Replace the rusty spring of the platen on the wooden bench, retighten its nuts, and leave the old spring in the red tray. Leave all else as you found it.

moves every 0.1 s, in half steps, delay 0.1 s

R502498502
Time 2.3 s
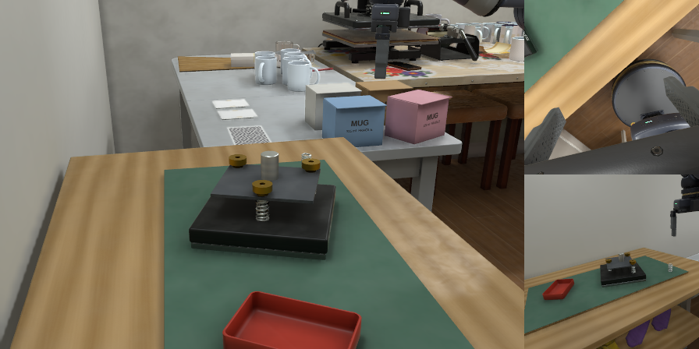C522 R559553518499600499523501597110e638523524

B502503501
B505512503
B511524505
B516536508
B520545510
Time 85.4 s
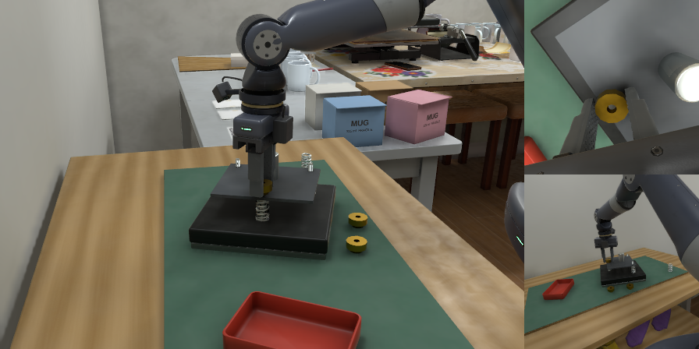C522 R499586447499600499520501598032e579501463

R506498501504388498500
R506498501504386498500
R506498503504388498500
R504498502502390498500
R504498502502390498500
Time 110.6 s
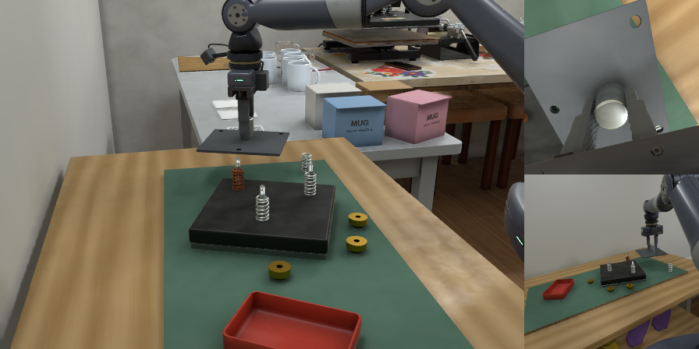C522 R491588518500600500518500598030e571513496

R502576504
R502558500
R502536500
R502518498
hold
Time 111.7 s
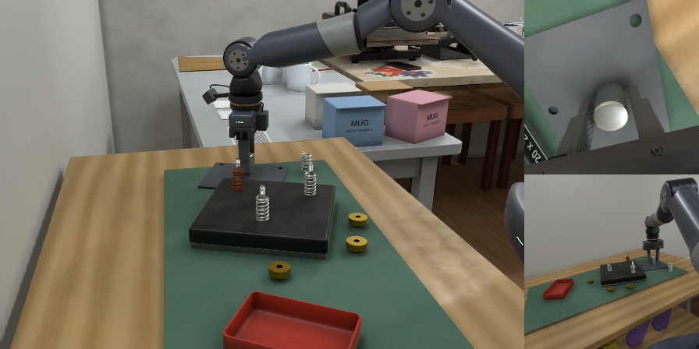C522 R491603518500600500518500598038e568518497

R502480498
R502460500
R500432498
R501414492
R500412478
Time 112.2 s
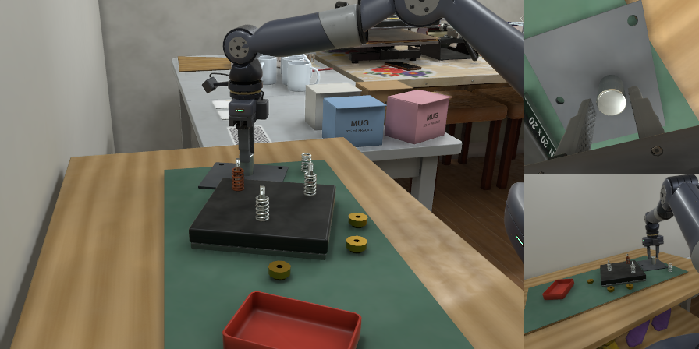C522 R490593518500600500518500598038e571513496

R500424462
R498446441
R496468427
R495482413
R496494403
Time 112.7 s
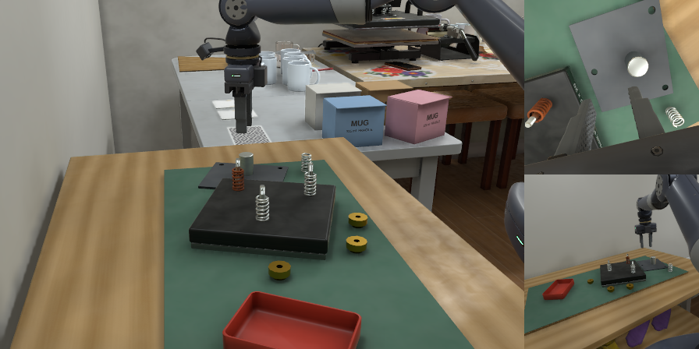C522 R490577503500600500518500598038e572508487

R496500399
R498502407
R497504431
R499506454
R500506480
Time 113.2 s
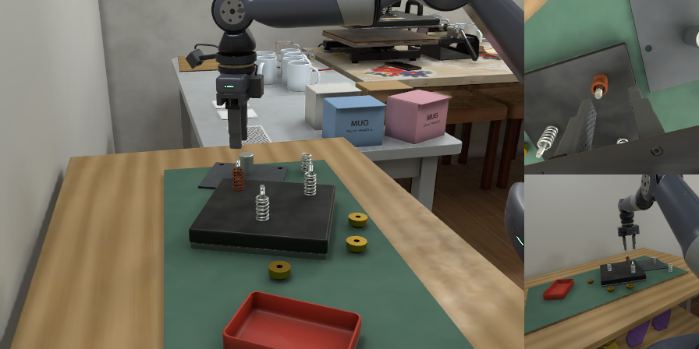C522 R488578480500600501518499598038e572508477

hold
hold
hold
hold
R502514502
R502532502
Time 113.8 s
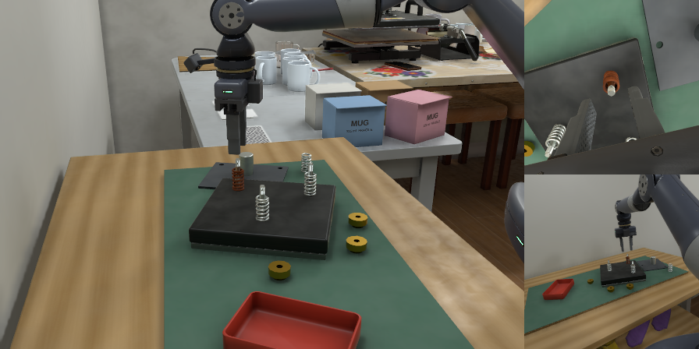C522 R488579478500600500518500598038e572508477

R502548500
R502554500
R504550500
R504538502
R504522502
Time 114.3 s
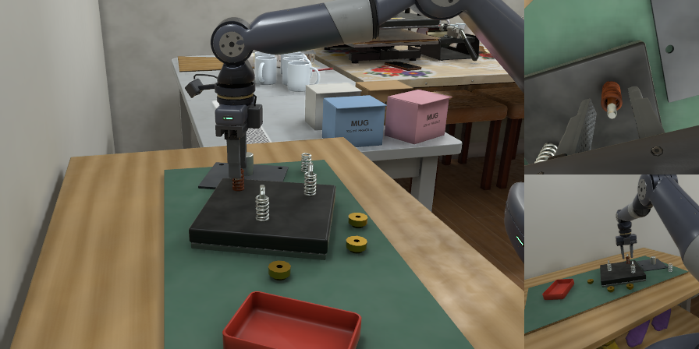C522 R488593478500600500518500598038e569511477

hold
R502498500
hold
R502498500500500500462
hold
hold
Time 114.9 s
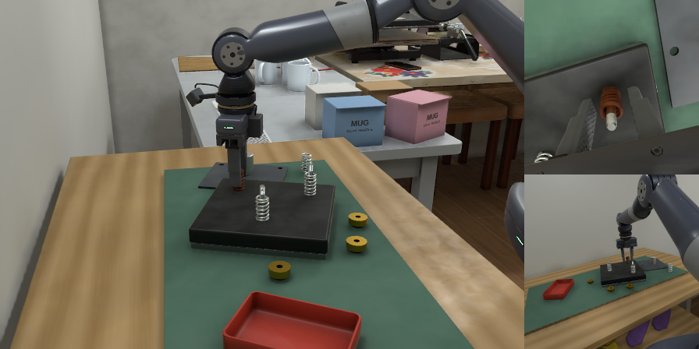C522 R488594478500600500518500598029e569512477

hold
hold
hold
R502494500
R502478500
R502460500
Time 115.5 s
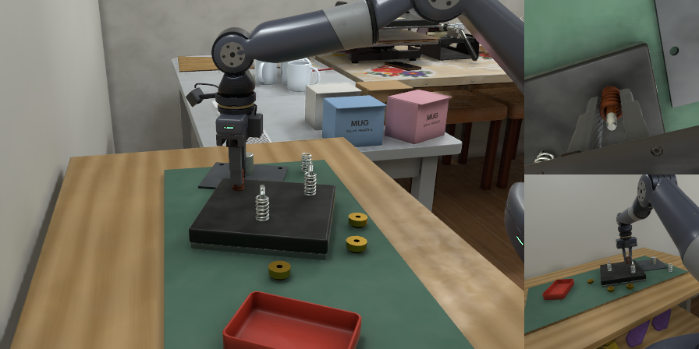C522 R488593478500600500518500598021e569511477

R502444502
R502434502
R502432500
R503436494
R506446479
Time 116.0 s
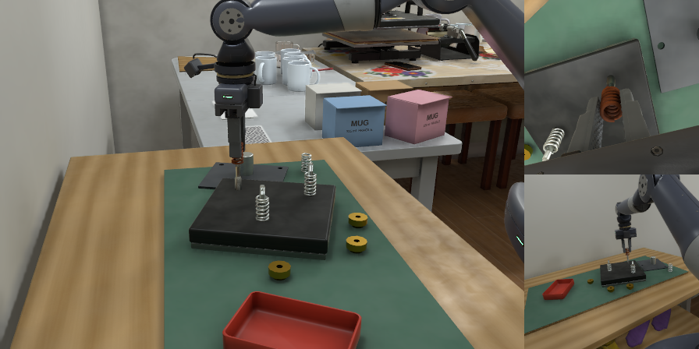C522 R488578478500600500518500598021e572508477

R512460459
R517474431
R521488410
R523496398
R525500398
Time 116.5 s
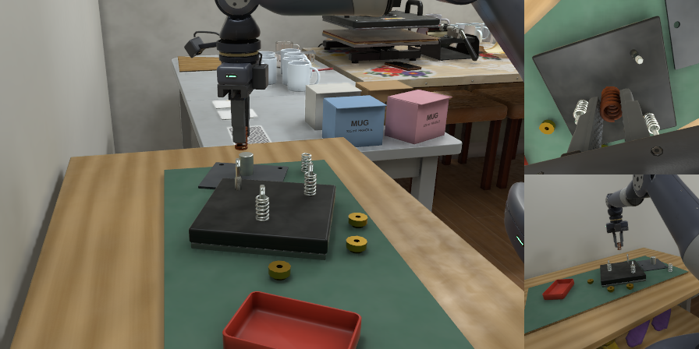C522 R492570458500600501518499598021e576503468

R525500396
R525496396
R525496398
R525498398
R525498396
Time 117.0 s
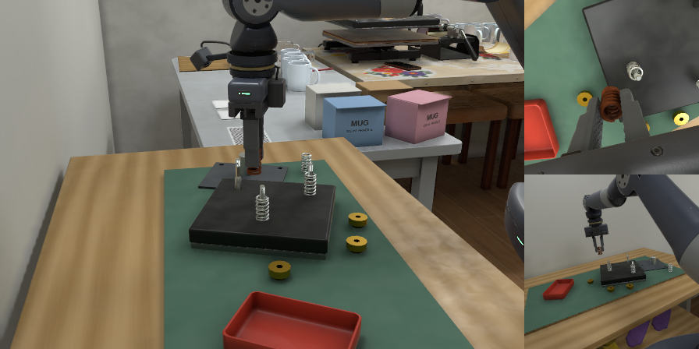C522 R498570432500600500518500598021e578504455

R525498396
R525500398
R525500398
R525502398500500502500
R525510400
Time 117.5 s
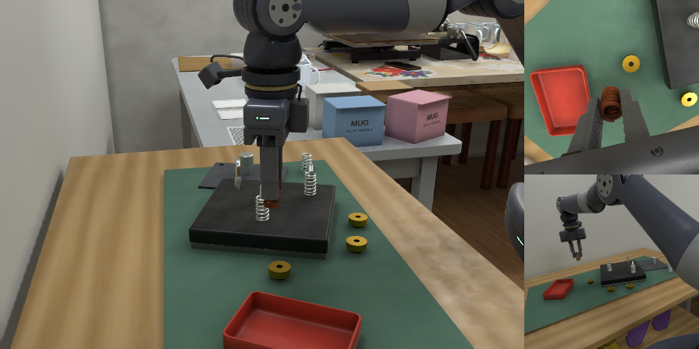C522 R504570404500600500518500598021e579510441

R521530414
R518550427
R514570447
R510584465
R506574485
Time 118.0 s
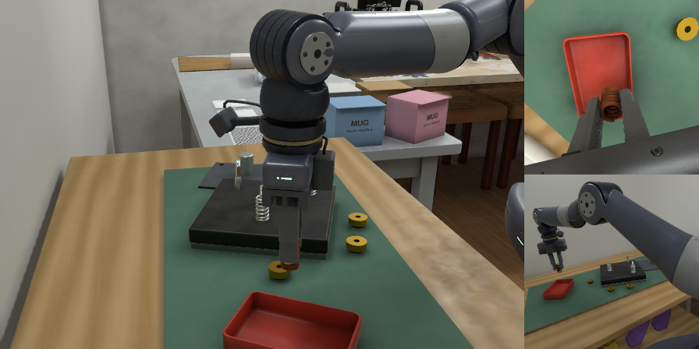C522 R509584383500600501517499598021e578520430

R505550494
R504524500
R502506502
R502498502
hold
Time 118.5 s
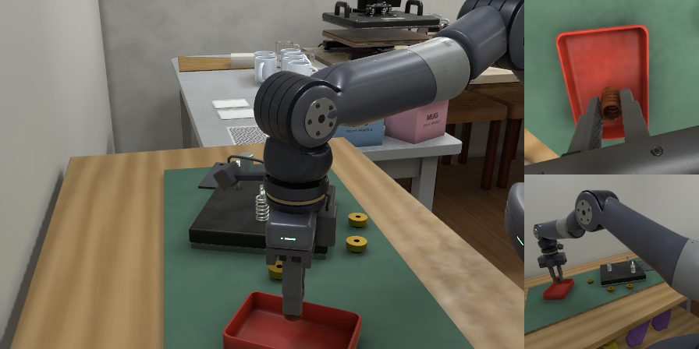C522 R509594382500600500518500598021e578522430

R502500500
R502510500
R502524502
R502532502
R502534502
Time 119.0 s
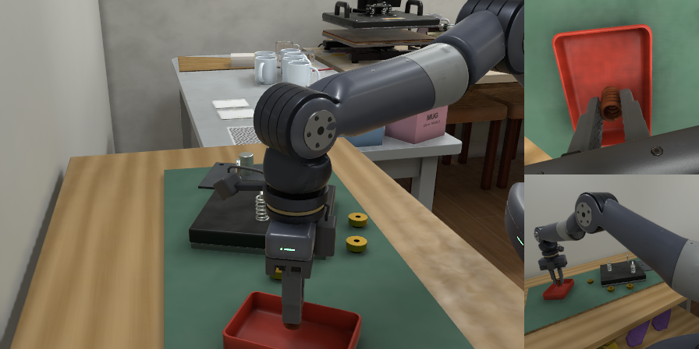C522 R509598382500600500518500598021e577523429

R502528502
R502520502
R502510502
hold
hold
R502508502500500500517
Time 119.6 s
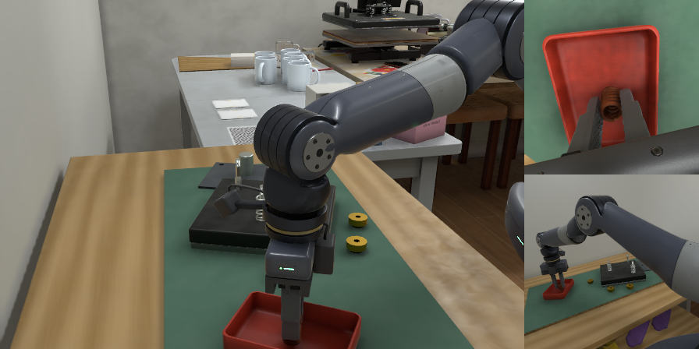C522 R509602382500600500518500598021e576525429

hold
hold
hold
R504484502
R504466500
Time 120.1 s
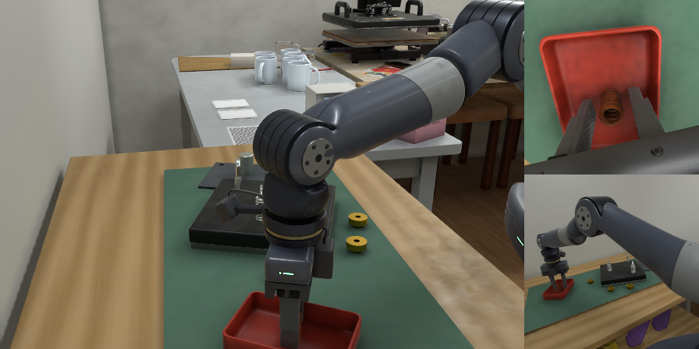C522 R509604382500600500518500598038e576524429

R502438502
R501412506
R502406516
R505416529
R507444545
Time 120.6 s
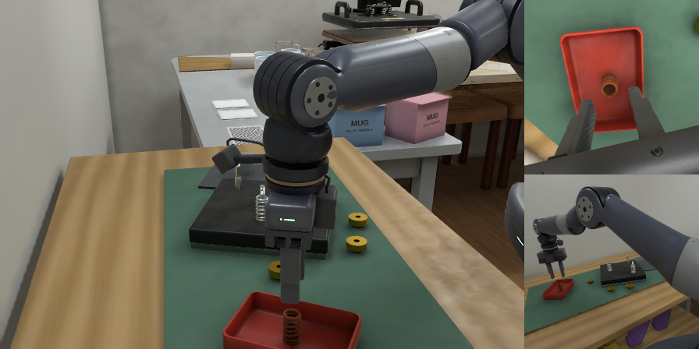C522 R509584384500600500517500598038e579517432

R510470561
R510488579
R512496596
R513498608
R513498608
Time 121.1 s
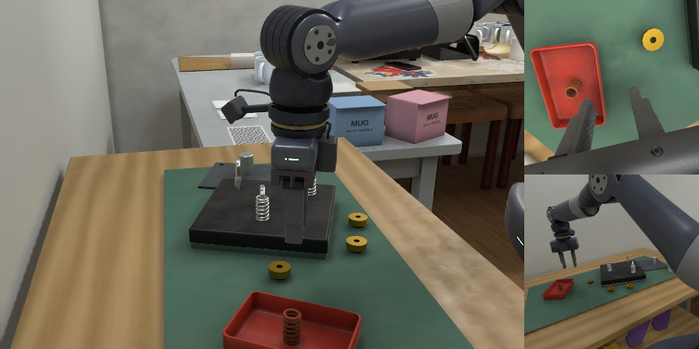C522 R511579404500600500518500598038e585501445

R513498608
R513498610
R515496610
R515496610
R513498610
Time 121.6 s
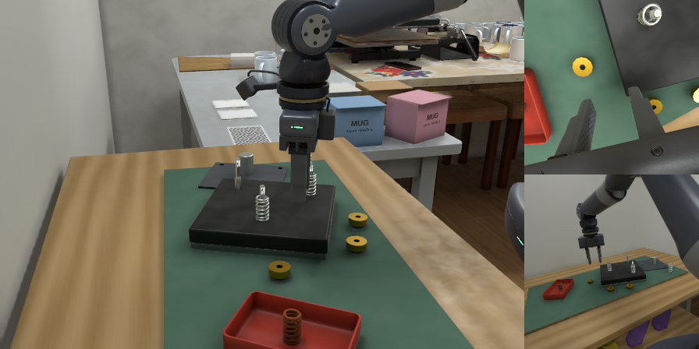C522 R514579434499600500518500598038e591491460

R513498610
R513498610
R513498610
R513498608
R513498608500500498500
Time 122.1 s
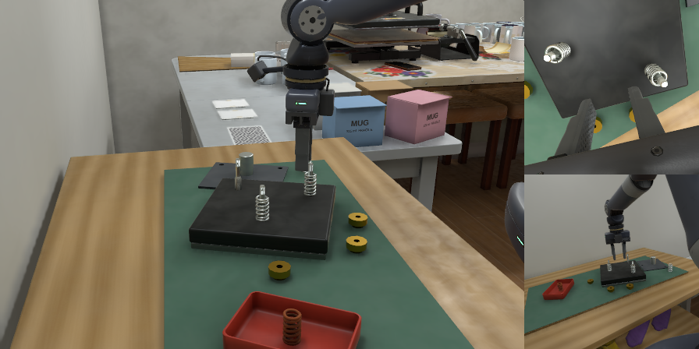C522 R517579464499600500518500598038e595486472

R513498608
R513498608
R513498610
R513500610
R513500608
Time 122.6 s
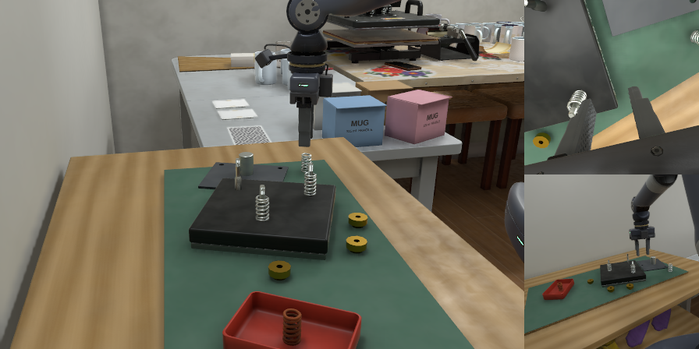C522 R520579496500600500518500598038e596486484

R513498606
R512500596
R510508577
R508526559
R506550541
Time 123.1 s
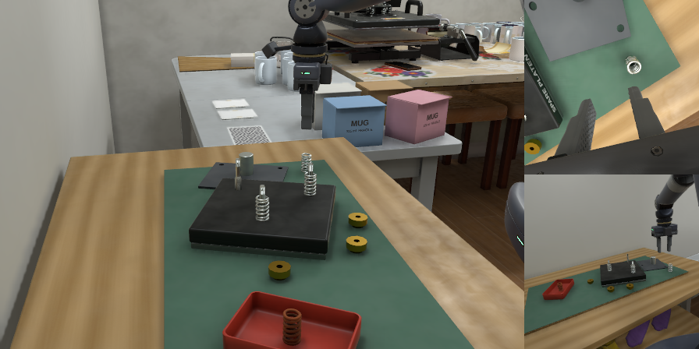C522 R522580519500600500518500598038e595488494

R505564527
R503558512
R502538504
R502516500
hold
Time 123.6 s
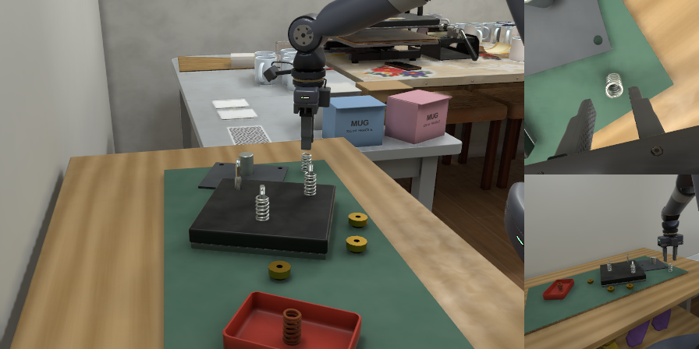C522 R523594524500600500518500598038e590493497

hold
hold
R500506504
R499514508
R499526506
R502536502
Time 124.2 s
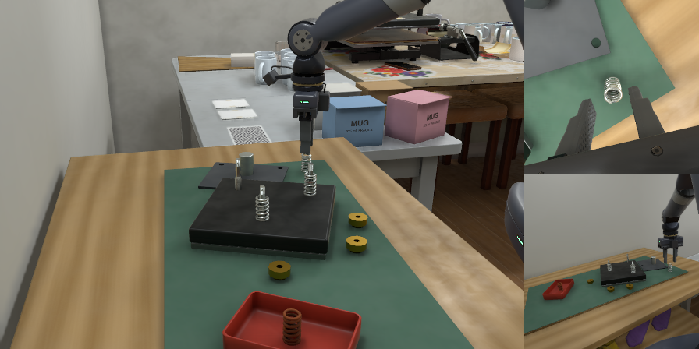C522 R522596525500600500518500598038e589494498

R502536500
R502526500
R502514500
hold
hold
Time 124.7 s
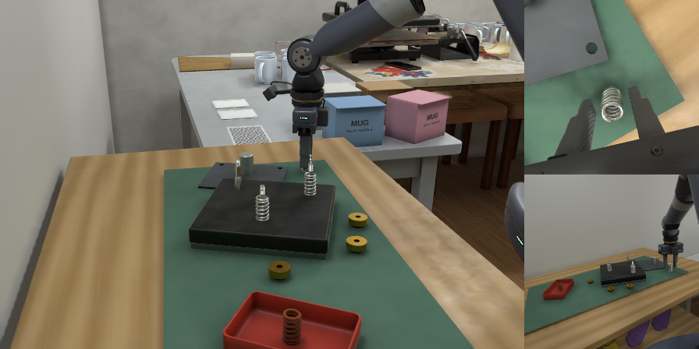C522 R522603525500600500518500598038e586496499

hold
R502498500500500500462
hold
hold
hold
hold
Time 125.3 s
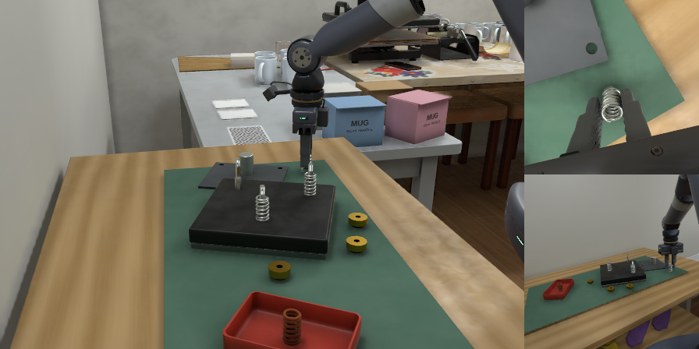C522 R522603525500600500518500598022e586496499

hold
R502488500
R502468500
R498440496
R495414491
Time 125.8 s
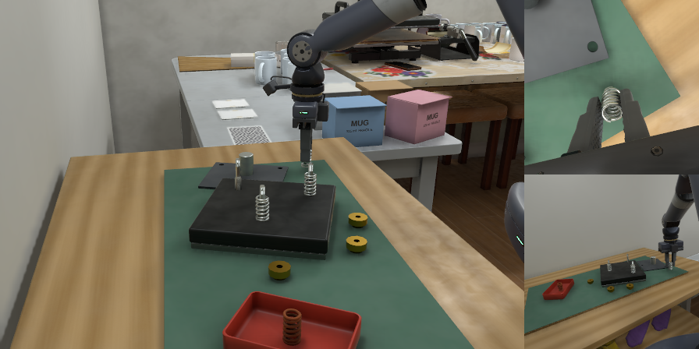C522 R522597524500600500518500598021e589494498

R488402481
R477402467
R467418454
R458440441
R449466430
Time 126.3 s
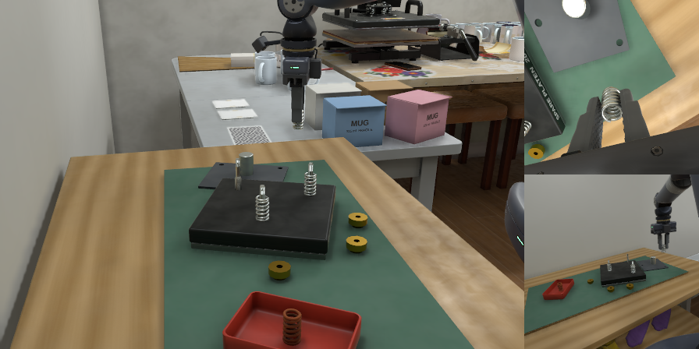C522 R514574514500600500518500598021e592490492

R442486420
R437496413
R437498413
R440500415
R440500415
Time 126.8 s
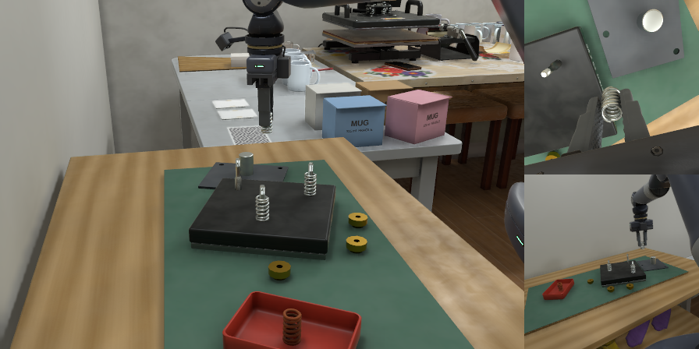C522 R498572491501600500518500598021e580499483

R447502426
R459502445
R479502470
R493500487
hold
